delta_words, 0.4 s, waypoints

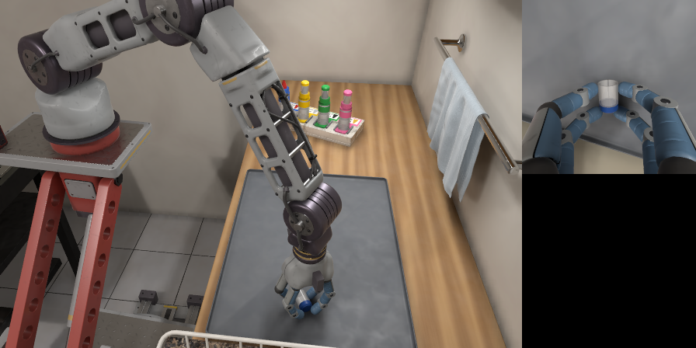R 79 717 516, 0 100 0, 95 0 32, 24, tips 19 -21 147, 18 20 147, -18 13 147, -18 -17 146. Base. Camera 739, -1 60 80, 100 1 0

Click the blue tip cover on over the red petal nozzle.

R right 0 close 1t500500500i500499500m500491500r500508500 B500500500
